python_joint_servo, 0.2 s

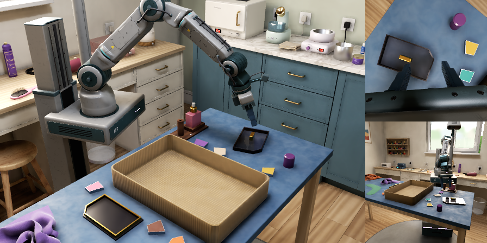R joints -11 40 -16 87 27 39 139, 688 25 140, 32 11 -94, 38 -93 2, 60. Torso joints 492. Base. Camera 884 -1238 783, -31 83 -46, 94 35 -1
arm.servo_j([-0.186, 0.701, -0.278, 1.516, 0.472, 0.678, 2.422])
arm.gripper.move(0.060)
torso.move(0.492)
base.move(0.000, 0.000, 0.000)

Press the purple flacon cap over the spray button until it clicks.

arm.servo_j([-0.147, 0.822, -0.293, 1.315, 0.493, 0.732, 2.461])
